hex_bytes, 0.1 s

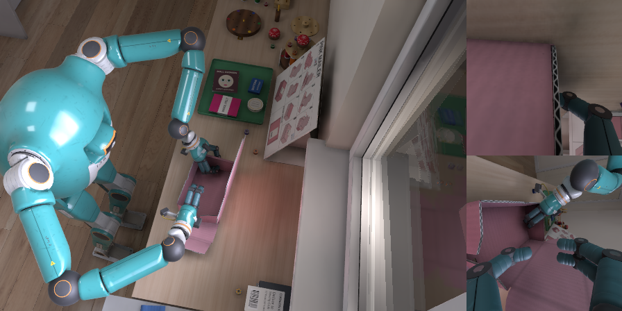R -71 1272 611, 27 32 91, 9 -95 31, 34, tips 0 -26 130, 12 26 131, -12 25 131. L -12 1401 785, 57 80 -17, 28 1 96, 4, tips 0 12 128, 12 -10 130, -12 -10 130. Base. Camera 2234, 3 86 51, 100 -3 0

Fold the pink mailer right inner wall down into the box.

800800800800800800BA0800800800800800800800800800800800800800800800FFF800800800800800800800800800800800800
